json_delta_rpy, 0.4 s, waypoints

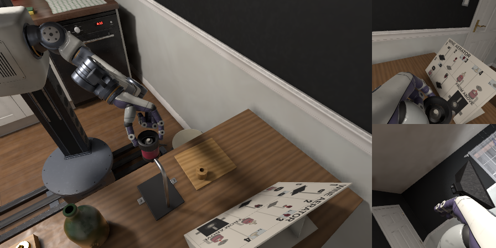R 469 90 611, 35 94 5, 84 -33 43, 96, tips 15 -12 123, 21 106 124, 4 106 125, -13 107 122, -28 104 102. L 591 476 322, 70 2 -71, 4 -100 1, 34, tips 16 -13 124, 15 -79 125, 6 -45 63, -10 -43 56, -22 -42 51. Camera 962 463 780, -64 21 -74, 29 96 2

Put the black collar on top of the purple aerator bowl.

{"right": {"position": {"x": 0.0, "y": 0.2, "z": 0.0}}, "left": {"position": {"x": 0.1, "y": -0.7, "z": -5.8}, "rotation": {"roll": 0.2, "pitch": 0.0, "yaw": -6.2}, "grip": 0.21, "thumb": {"thumb_x": 1.3, "thumb_y": -20.0, "thumb_z": -3.0}, "index": {"index_x": 2.1, "index_y": 19.2, "index_z": -2.9}, "middle": {"middle_x": 0.0, "middle_y": 0.3, "middle_z": -0.3}, "ring": {"ring_x": -0.2, "ring_y": 0.1, "ring_z": -0.1}, "little": {"little_x": 0.4, "little_y": 0.0, "little_z": -0.1}}}
